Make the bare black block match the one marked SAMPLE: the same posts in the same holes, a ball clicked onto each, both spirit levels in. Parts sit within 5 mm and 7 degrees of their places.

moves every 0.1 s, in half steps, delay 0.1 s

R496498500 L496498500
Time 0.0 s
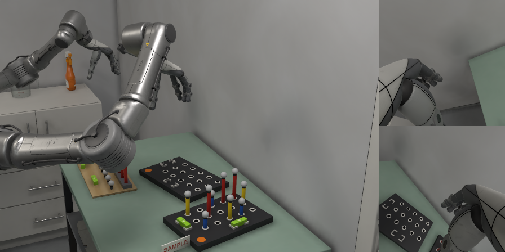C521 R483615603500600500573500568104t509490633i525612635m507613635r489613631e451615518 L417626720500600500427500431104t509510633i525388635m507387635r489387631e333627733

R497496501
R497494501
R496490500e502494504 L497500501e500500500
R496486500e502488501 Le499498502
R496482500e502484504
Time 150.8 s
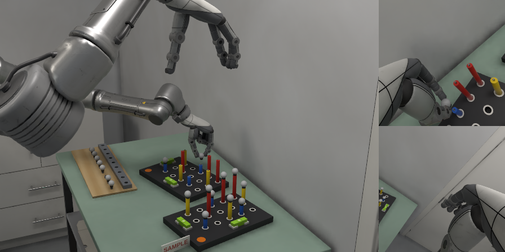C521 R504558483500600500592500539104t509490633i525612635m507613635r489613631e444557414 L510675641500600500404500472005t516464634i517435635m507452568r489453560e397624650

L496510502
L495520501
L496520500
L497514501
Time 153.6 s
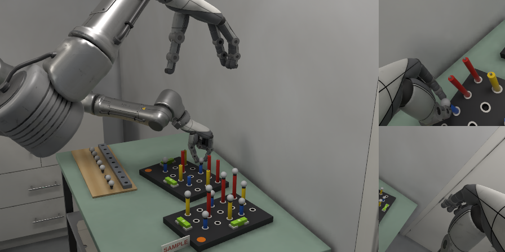C521 R504558483500600500592500539104t509490633i525612635m507613635r489613631e445557414 L510680641500600500404501472005t516463634i517434635m507452568r489453560e397626648

L496512502
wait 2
L496506502
L496498502
L496490502
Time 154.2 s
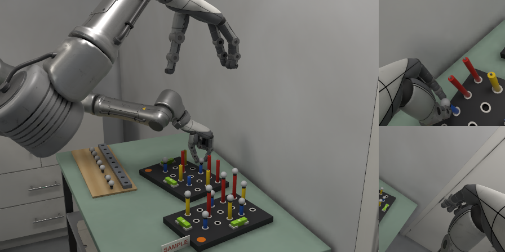C521 R504558483500600500592500539104t509490633i525612635m507613635r489613631e445558414 L510680641500600500404500472005t516463634i517434635m507452568r489453560e397626648

L496482500
L496482500
hold
hold
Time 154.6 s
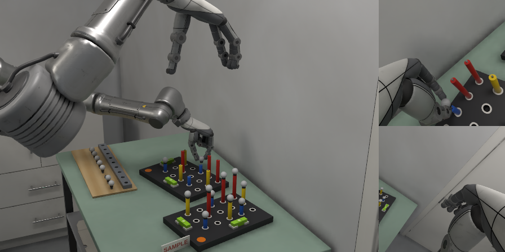C521 R504558484500600500592500539104t509490633i525612635m507613635r489613631e445558414 L510678641500600500404500472005t516463634i517434635m507452568r489453560e397625649

hold
L498508499
L498514499
L497510501
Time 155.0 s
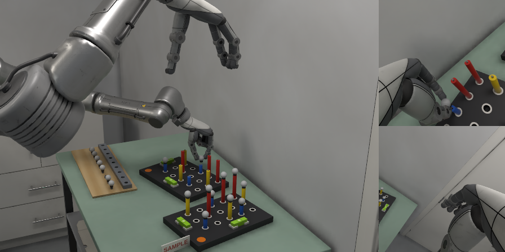C521 R504558483500600500592500539104t509490633i525612635m507613635r489613631e445557414 L510678641500600500404500472005t516463634i517434635m507452567r489453560e397626649

hold
hold
hold
L497502501
L497506501
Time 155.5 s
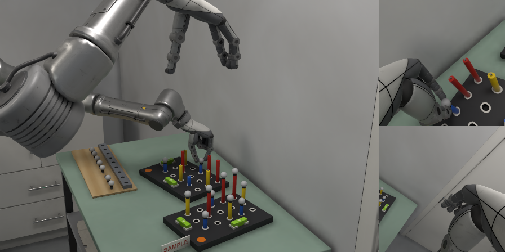C521 R504558483500600500592500539104t509490633i525612635m507613635r489613631e445557414 L510680641500600500404500472005t516463634i517434635m507452568r489453560e397626648

L497508501
hold
hold
L496506502
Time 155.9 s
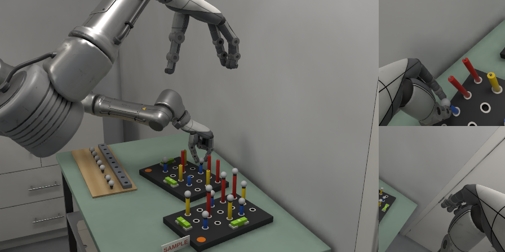C521 R504558483500600500592500539104t509490633i525612635m507613635r489613631e445557414 L510680641500600500404500472005t516463634i517434635m507452568r489453560e397626648

L497504501
L496504500
L495502501
L493500503
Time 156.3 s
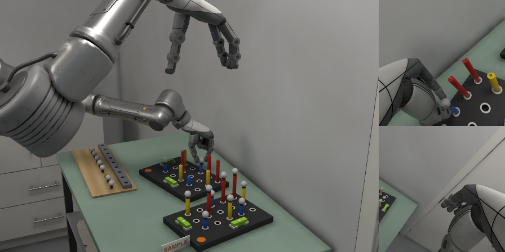C521 R504558483500600500592500539104t509490633i525612635m507613635r489613631e445558414 L510680641500600500404500472005t516463634i517434635m507452568r489453560e397626648

L495502504
L498500503
L499498502
L500500500t502488496i501511497
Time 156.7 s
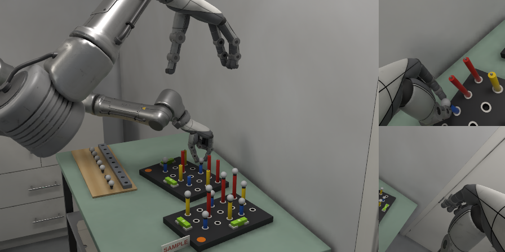C521 R504558483500600500592500539104t509490633i525612635m507613635r489613631e445558414 L510680642500600500404500472005t516463634i517434635m507452568r489453560e397626648

L498502499
L496504500
L496506502
hold
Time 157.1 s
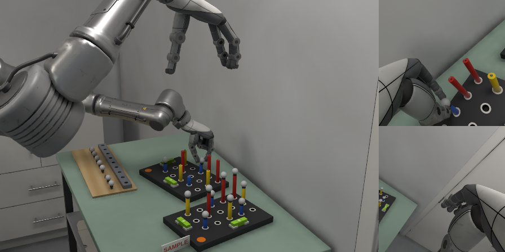C521 R504558483500600500592500539104t509490633i525612635m507613635r489613631e445557414 L510680641500600500404500472004t516463634i517433635m507452567r489453560e397626648

L496504502
L497502501
L498502499
hold
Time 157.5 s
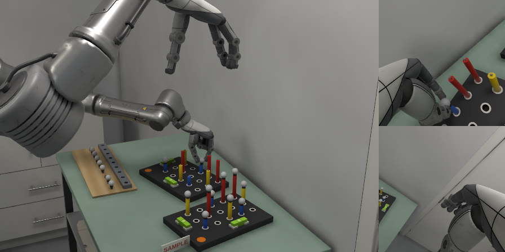C521 R504558483500600500592500539104t509490633i525612635m507613635r489613631e445558414 L510680641500600500404500472004t516463634i517433635m507452567r489453560e397626648

L496500500
L493500500
L493500500
L493498500
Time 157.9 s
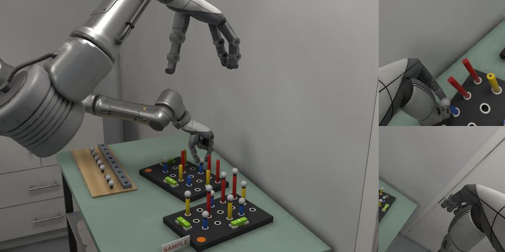C521 R504558483500600500592500539104t509490633i525612635m507613635r489613631e445558414 L510680641500600500404500472004t516463634i517433635m507452567r489453560e397626648

hold
L497502501
L497504501
L497504501
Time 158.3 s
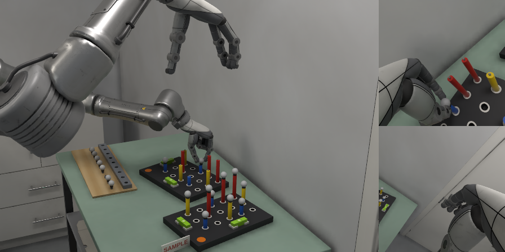C521 R504558483500600500592500539104t509490633i525612635m507613635r489613631e445558414 L510680641500600500404500472004t516463634i517433635m507452567r489453560e397627648

L497506501
hold
L495502501
L492502505
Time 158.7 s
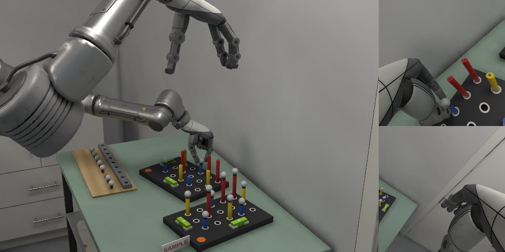C521 R504558483500600500592500539104t509490633i525612635m507613635r489613631e445558414 L510680641500600500404500472004t516462634i517433635m507452567r489453560e397627648

Lt501490497i502513496
L496500502
L496500502
hold
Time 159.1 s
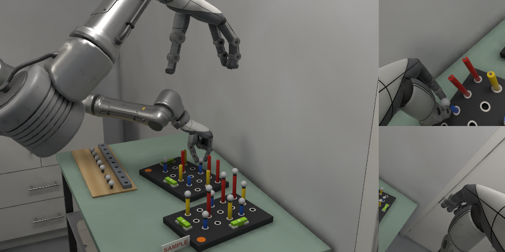C521 R504558483500600500592500539104t509490633i525612635m507613635r489613631e445558414 L509680641500600500404500472004t516463634i517433635m507452567r489453560e396627648

L500498504
hold
L499502502
L498504499
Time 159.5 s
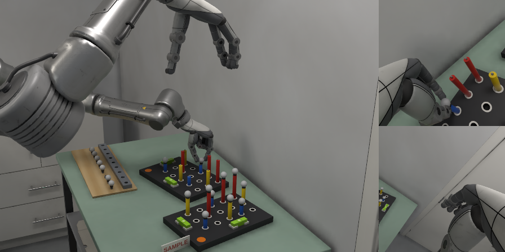C521 R504558483500600500592500539104t509490633i525612635m507613635r489613631e445558414 L510680642500600500404500472004t516463634i517433635m507452567r489453560e397626648

L496504500t501490497i502513496
Lt500490497
Lt500490497
L500502504t500490497
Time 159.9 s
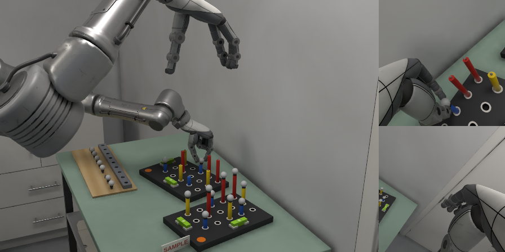C521 R504558483500600500592500539104t509490633i525612635m507613635r489613631e445557414 L510680642500600500404500472004t516463634i517434635m507452567r489453560e397627648

Lt500490497
L499500502t500489497
L500498500t500489497
L498500499t500489497
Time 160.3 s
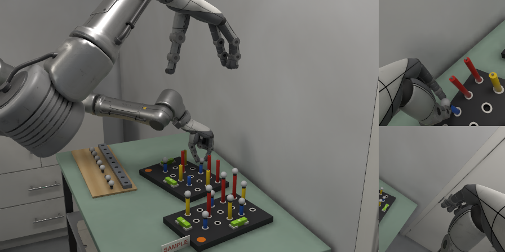C521 R504558483500600500592500539104t509490633i525612635m507613635r489613631e445558414 L510680642500600500404500472004t516463634i517434635m507452567r489453560e397626648

Lt500489496
L498498499t500489496
L497500501t500489497
L497502501t500489497
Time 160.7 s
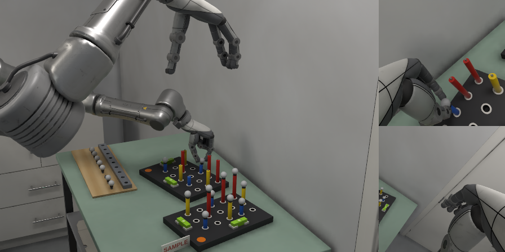C521 R504558483500600500592500539104t509490633i525612635m507613635r489613631e445558414 L510680641500600500404500472004t516463634i517434635m507452567r489453560e397626647

L497504501t500489497
Lt500489497
L495504501t500489497
Lt500489497
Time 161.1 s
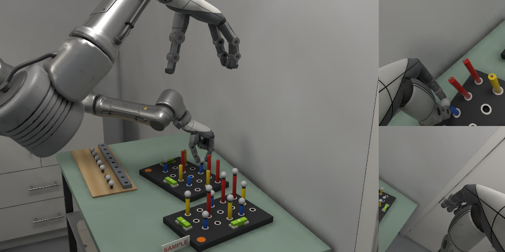C521 R504558483500600500592500539104t509490633i525612635m507613635r489613631e445557414 L511680641500600500404500472004t516463634i517434635m507452567r489453560e398626647

L498502499t500489497
L499502497t500489497
L497502498t500489497
L494498499t500489497
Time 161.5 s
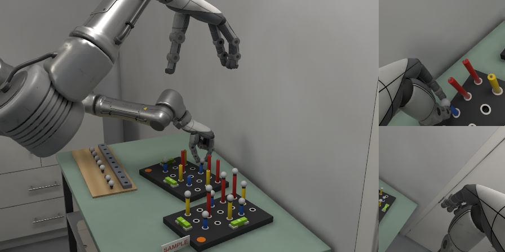C521 R504558483500600500592500539104t509490633i525612635m507613635r489613631e445558414 L511680641500600500404500472005t516463634i517434635m507452567r489453560e398626647

L494500499t500489497
L494500499t500489497
L494498499t500489497
L495500501t500489497
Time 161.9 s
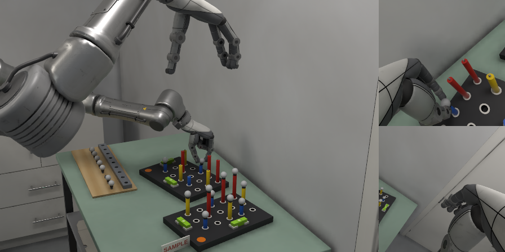C521 R504558483500600500592500539104t509490633i525612635m507613635r489613631e445558414 L510680641500600500404500472005t516463634i517434635m507452567r489453560e397627647

L497502501t500489497
L497504501t500489496
Lt500489497
Lt500489497
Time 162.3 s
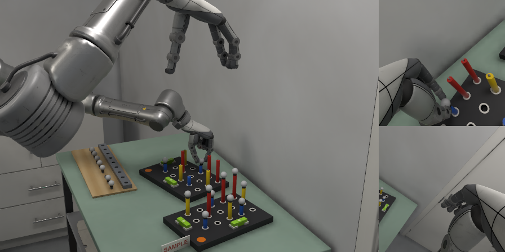C521 R504558483500600500592500539104t509490633i525612635m507613635r489613631e445557414 L510680641500600500404500472004t516463634i517434635m507452567r489453560e397627647

L497504501t500489497
L495502501t500489497
L492502502t500489497
Lt500489497
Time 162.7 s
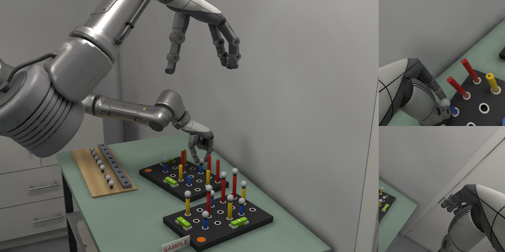C521 R504558483500600500592500539104t509490633i525612635m507613635r489613631e445558414 L510680641500600500404500472005t516463634i517434635m507452567r489453560e397627647

L493500503t500489497
Lt500489497
L496500502t500489497
L496498502t500489497
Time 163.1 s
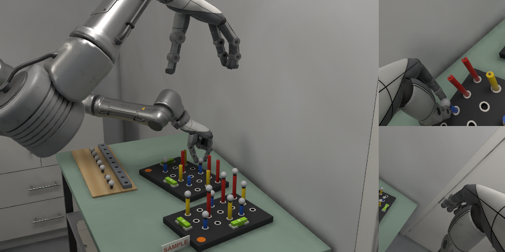C521 R504558483500600500592500539104t509490633i525612635m507613635r489613631e445558414 L509680641500600500404500472004t516463634i517434635m507452567r489453560e396627648

L496500502t499489497
L496502502t499489497
L496504502t499489496
L497506501t499489496
